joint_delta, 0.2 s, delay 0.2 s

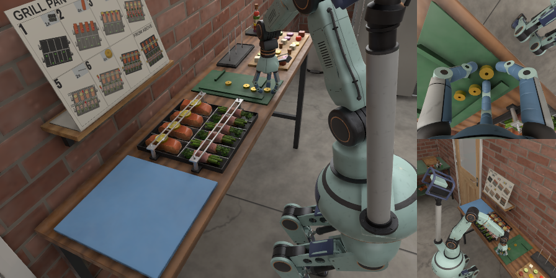R joints 48 15 107 11 51 -149, 296 -332 25, 0 0 -100, -8 100 0, 40, tips 0 -28 146, 24 14 147, -24 14 146. Torso joints 147. Base. Camera 48 810 692, 34 -71 -62, -93 -36 -10

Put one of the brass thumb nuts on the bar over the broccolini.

R500502502501495499491t500504500i496497500m504498500 B500500500
